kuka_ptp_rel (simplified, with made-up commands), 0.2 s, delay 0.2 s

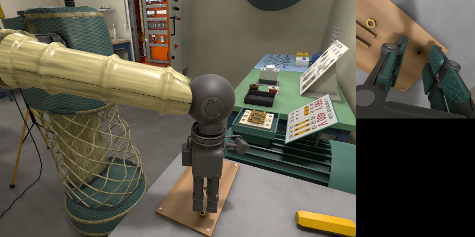R joints 106 48 62 77 104 77 5, 874 -420 60, 0 0 -100, 35 -94 0, 34. Torso joints 579. Base. Camera 978 -737 420, -41 79 -44, 89 45 -3

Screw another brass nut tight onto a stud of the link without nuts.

PTP_REL {A1 -0.12, A2 0.00, A3 -0.04, A4 -0.21, A5 0.01, A6 -0.10, A7 -0.21}
